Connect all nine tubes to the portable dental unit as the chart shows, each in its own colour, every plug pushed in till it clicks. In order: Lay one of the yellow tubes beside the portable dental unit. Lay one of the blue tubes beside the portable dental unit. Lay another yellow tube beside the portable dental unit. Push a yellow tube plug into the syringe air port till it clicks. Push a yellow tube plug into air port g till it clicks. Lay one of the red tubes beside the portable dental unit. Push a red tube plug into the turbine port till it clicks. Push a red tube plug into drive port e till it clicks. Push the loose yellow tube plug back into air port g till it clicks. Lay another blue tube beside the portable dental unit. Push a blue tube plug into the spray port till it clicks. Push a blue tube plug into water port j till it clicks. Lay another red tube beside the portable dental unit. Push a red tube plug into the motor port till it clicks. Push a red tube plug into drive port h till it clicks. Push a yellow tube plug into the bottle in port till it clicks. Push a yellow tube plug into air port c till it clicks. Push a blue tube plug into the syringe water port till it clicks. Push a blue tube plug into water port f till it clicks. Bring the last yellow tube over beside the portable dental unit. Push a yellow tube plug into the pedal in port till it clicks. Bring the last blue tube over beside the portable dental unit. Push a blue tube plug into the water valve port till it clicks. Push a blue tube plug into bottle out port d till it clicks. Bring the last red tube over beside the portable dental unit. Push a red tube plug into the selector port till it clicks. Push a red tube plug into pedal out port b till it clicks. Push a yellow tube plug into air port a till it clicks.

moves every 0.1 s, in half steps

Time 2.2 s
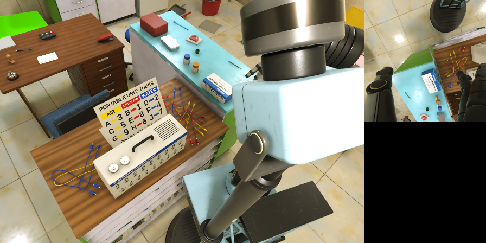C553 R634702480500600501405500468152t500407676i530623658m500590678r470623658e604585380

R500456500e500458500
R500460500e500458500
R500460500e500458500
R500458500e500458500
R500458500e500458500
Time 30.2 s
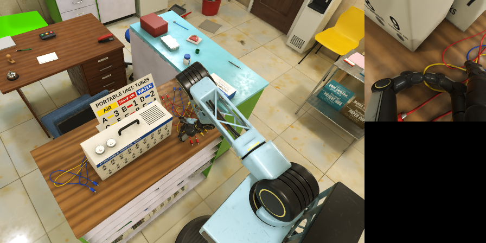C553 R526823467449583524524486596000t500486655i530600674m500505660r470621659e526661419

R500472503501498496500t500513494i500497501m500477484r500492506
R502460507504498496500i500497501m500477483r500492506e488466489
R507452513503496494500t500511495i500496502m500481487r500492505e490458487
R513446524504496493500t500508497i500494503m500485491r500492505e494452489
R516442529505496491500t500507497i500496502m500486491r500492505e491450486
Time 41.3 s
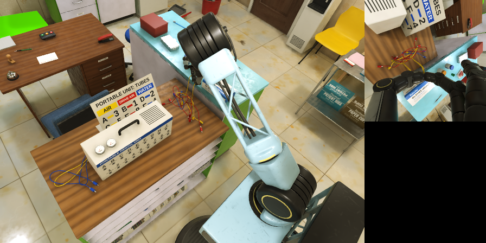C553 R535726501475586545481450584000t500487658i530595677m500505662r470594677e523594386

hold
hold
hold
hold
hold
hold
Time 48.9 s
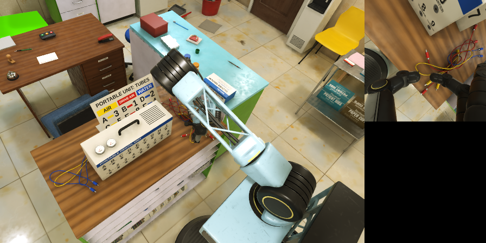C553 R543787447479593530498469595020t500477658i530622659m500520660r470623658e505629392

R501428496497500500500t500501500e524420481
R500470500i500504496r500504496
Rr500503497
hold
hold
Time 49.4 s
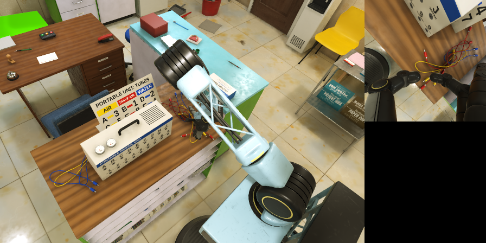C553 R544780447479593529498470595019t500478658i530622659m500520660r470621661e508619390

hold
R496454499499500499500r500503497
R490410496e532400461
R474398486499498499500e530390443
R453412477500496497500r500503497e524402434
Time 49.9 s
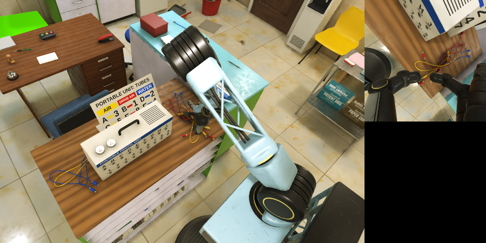C553 R540763444479594529497470595019t500478658i530622659m500520660r470619662e513603383

R426438470499494496500e509424431
R412464462499492496500r500503497e494450431
R404482458500490497500r500503497e483470437
R402494455500490497500r500503497e478482442
R402500455500492497500e476488447
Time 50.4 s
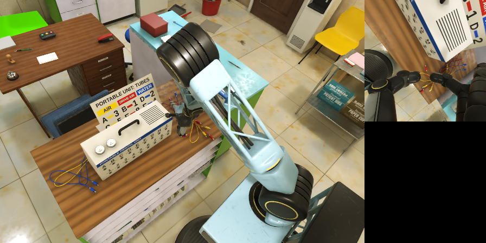C553 R515756433480594527489471595019t500478658i530622659m500520660r470616664e511590365

R402500455500492497500e479492449
R402498455501492499500e484492454
R403500454501492499500r500506495e489492462
R403502454500490497500e494492469
R403500457500490497500
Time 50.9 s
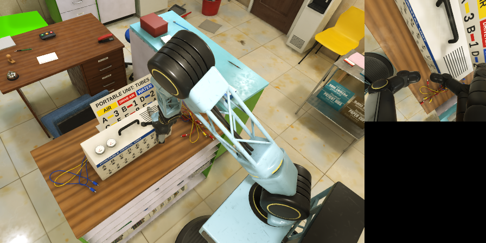C553 R488756420481595526480471594019t500478658i530622659m500520660r470618663e507587353

R403500457500492497500r500505496
R409500456500492497500r500505496
R432500470501494499500r500505496e516494524
R457500481500496500500r500504496e515498528
R467502482499496501500e531498552
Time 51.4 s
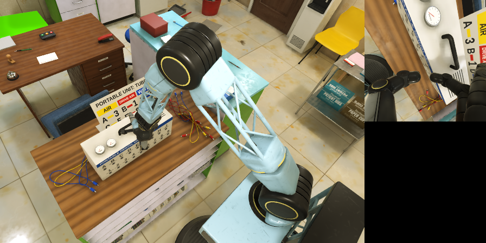C553 R469756411481595526475470592019t500478658i530622659m500520660r470623658e511585358

R467498488499496501500e534498552
R470498491e522502538
R469500486500498500500
R447500474500494500500
R421500460500492497500
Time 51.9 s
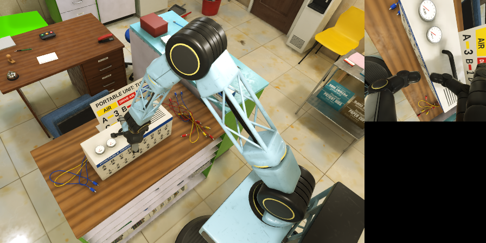C553 R457756406481595525471470591019t500478658i530622659m500520660r470624657e516586368

R407500458500492497500
R402500455500492497500
R399500452501492499500e475536509
R402500455500490500500e470538505
R404502458500490500500e466540501
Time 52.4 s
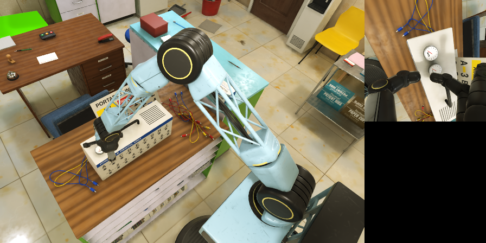C553 R430756394482595523463471588019t500478658i530622659m500520660r470624657e511595372

R403500457501492499500e462542496
R401500452501492499500
R401500452501490499500
R404500455501490499500
R403500457500492500500e459554485
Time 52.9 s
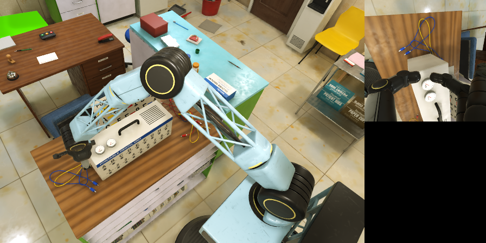C553 R403756381483596523455472585019t500478658i530622659m500520660r470624657e499608370

R402502455500492500500e459560485
R403504457501490499500e456564480
R407512458501484499500e453570477
R413524458501480496500e453580474
R439530471501480496500e464570482
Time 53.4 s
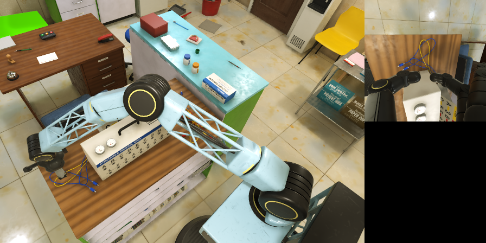C553 R378759369484597520442474578019t500478658i530622659m500520660r470624657e487628365

R469530486501482499500e482546496
R491520497500488500500
R500510500
R500502500501498501500
hold
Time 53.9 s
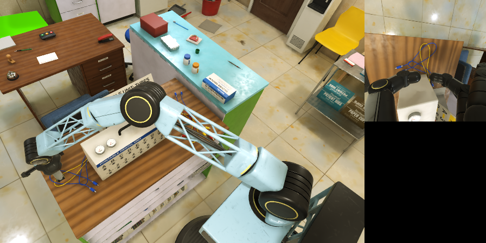C553 R376763368483597520436474573019t500478658i530622659m500520660r470624657e484635364

hold
hold
hold
hold
R500506500e500506500
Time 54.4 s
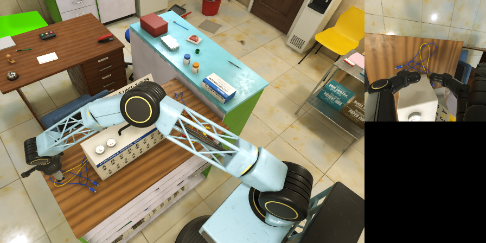C553 R376763368483597520436474573019t500478658i530622659m500520660r470624657e484635364

R501520501e500522500
R501536501e501538501
R500544500e501542501
R500536500e500536500
R500522500e500524500
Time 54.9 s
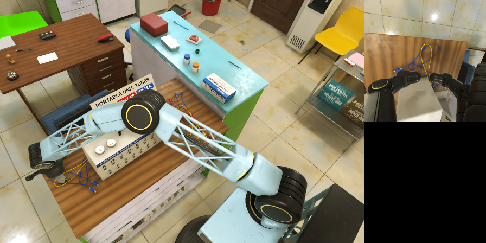C553 R376773369483597520436474573019t500478658i530622659m500520660r470624657e484644364

Re500510500
hold
hold
hold
hold
B508500500
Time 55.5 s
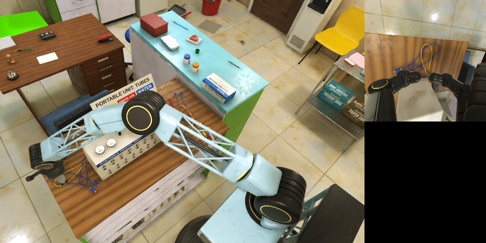C553 R376773369483597520436474573019t500478658i530622659m500520660r470624657e484645364

B523500500
B535500499
B539500498
B532500498
B518500499
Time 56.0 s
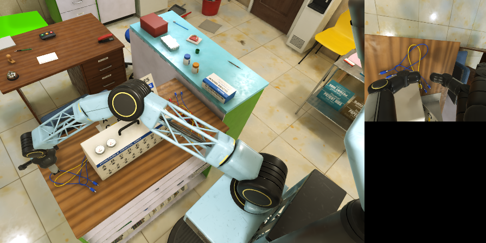C553 R363774381483597520436474573019t500478658i530622659m500520660r470624657e473645376

hold
hold
hold
hold
hold
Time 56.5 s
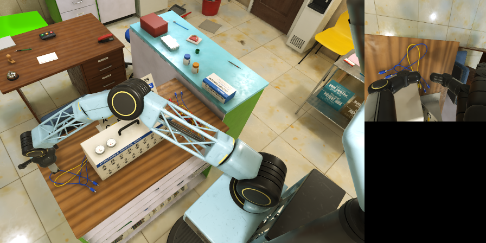C553 R363774382483597520437474573019t500478658i530622659m500520660r470624657e472645377

hold
hold
hold
R500520503499500499500i500503498
R500544506496500496500i500504496m500499500
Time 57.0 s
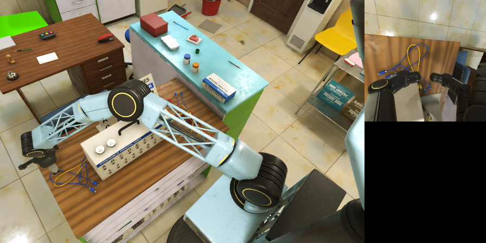C553 R363776381484597519436475573019t500478658i530623658m500520660r470624657e471647377

R500568511493500493500i500502498
R497582514490500493500
R499590516490500493500
R500586514491500495500e492594509
R499566510493500496500e494578506
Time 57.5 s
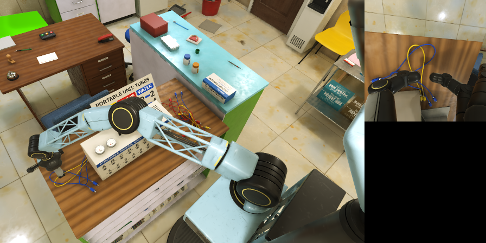C553 R363799385491599510435486575019t500478658i530625657m500520660r470624657e468669379

R500546508497500497500e496550501
R500522503
R501510499500500500500
R499500501
hold
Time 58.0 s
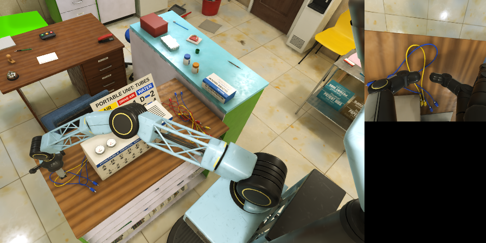C553 R363803386492599509435488575019t500478658i530625657m500520660r470624657e468677379

hold
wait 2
R500498500e503500503
Re503504506
Re504502504
Re504504504
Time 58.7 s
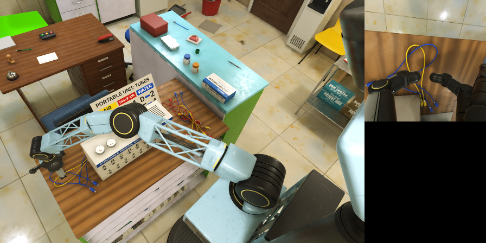C553 R363803386492599510435487575019t500478658i530625657m500520660r470624657e468677379

Re504506504
Re503510506
Re506506506
R501502501e503508503
hold
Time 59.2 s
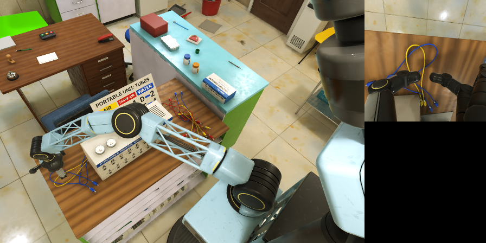C553 R363803386492599510435488575019t500478658i530625657m500520660r470624657e469679381

hold
R500498500
hold
hold
R496506504496502504500m500501501
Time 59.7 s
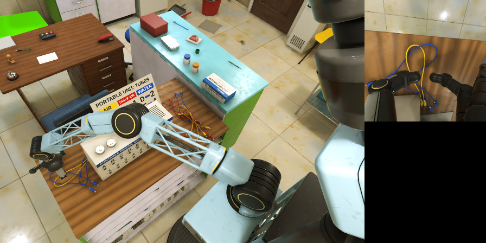C553 R363803385492599509435488575019t500478658i530625657m500520660r470624657e469679381

R490510510492502511500
R483516517488504516500m500501500
R479518519483506520500
R478520520482506522500
R481518520482506522500
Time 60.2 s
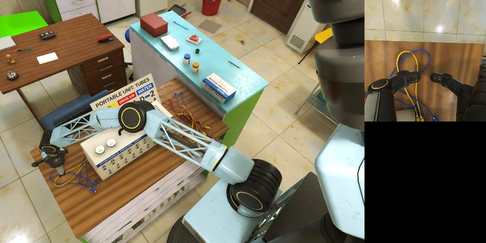C553 R357808390476597497440488579020t500478658i530625657m500521660r470624657e474684389

R485514516486504517500
R489510512490502513500
R493506504495502509500
R497504503
hold
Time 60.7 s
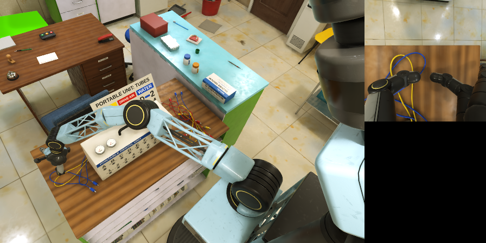C553 R355810392469595492443488581020t500478658i530625657m500521660r470624657e477688395

R500500500499500501500
hold
hold
R490512496
R480526492
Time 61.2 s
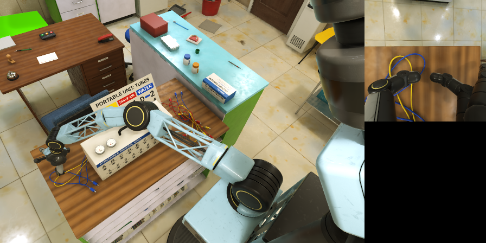C553 R353811392468594491443488581020t500478658i530625657m500521660r470624657e477690394

R471538486
R470542488
R477538489
R484532493
R493526496
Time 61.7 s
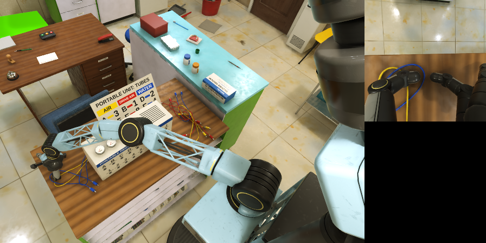C553 R347821389468594491443489581020t500478658i530625657m500521660r470624657e472705385

R499524499
R499518501t500501501m500498500
Rt500504501m500495500
Rt500503502
Rt500503502m500495500
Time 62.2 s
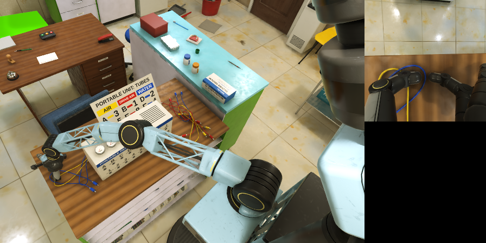C553 R347822388469594490443489581012t500481656i530625657m500516660r470624657e472707383

Rt500502502m500495500
Rt500502502m500495500
Rt500502502m500495500
Rt500503502m500495500
Rm500495500
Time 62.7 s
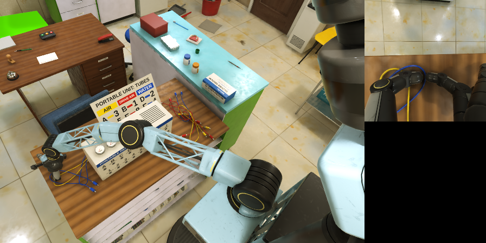C553 R347822388469594490443489581003t500483656i530625657m500509660r470624657e472707383

Rt500503502m500495500
R500514503t500503502m500495500
Rt500503502m500495500
Rt500503502
Rt500504501
Rt500500501m500498499
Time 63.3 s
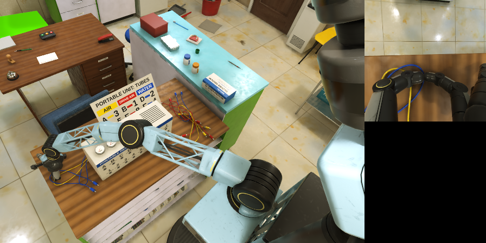C553 R347822389468594491443489581000t500486657i530625657m500505661r470624657e472707384

Rt500505498i500496503m500489494r500497503
Rt500510494i500493506m500481487r500493506
Rt500514492i500493506m500476482r500493506
Ri500492506r500492506
Ri500492506r500492506
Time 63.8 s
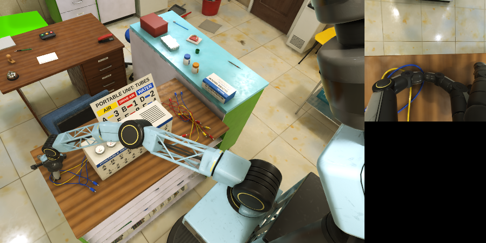C553 R347822389468594491443489581000t500486657i530615664m500504660r470616664e472707384

Rt500514492i500492506r500492506
Ri500492505r500492505
Ri500492505r500492505
R501512501i500492505r500492505
R501496501503500500500i500492505r500492505
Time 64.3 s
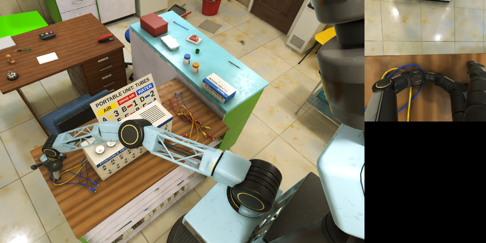C553 R347822389468594492443488581000t500486657i530604672m500504660r470610668e472706384

R503476500r500492505e506472517
R511452497503498500500t500515491m500476482r500492505
R521436498504498501500t500512493i500498501m500480486r500492504
R530420495506498503500t500509495m500484489r500493503e521398539
R539412491506498500500t500511494m500481487e525388535
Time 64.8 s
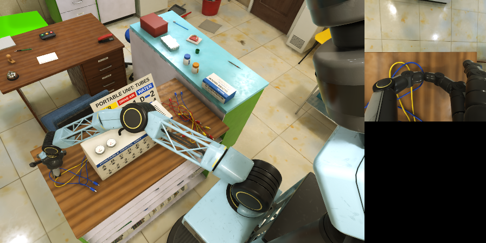C553 R352807388467594496442483580000t500486658i530599675m500504661r470597675e475688391

R542404494507498498500t500509495i500499500m500484489r500495502e527382524
R539402494507498498500t500511494m500481487r500497501
R537404491507498498500t500512493i500499500m500479485r500498501
R531400491507498498500t500514492i500498501m500477483
R530398492507498498500t500515491i500497501m500475481r500501500
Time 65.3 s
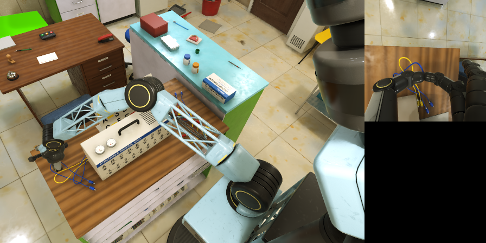C553 R362780386466594503441476578000t500486658i530596676m500504661r470594677e482656393

R530398492507498498500t500515490e532412495
R528400494507498498500
R525400494507498498500
R525398491507500498500
R527398490507500498500e539424485
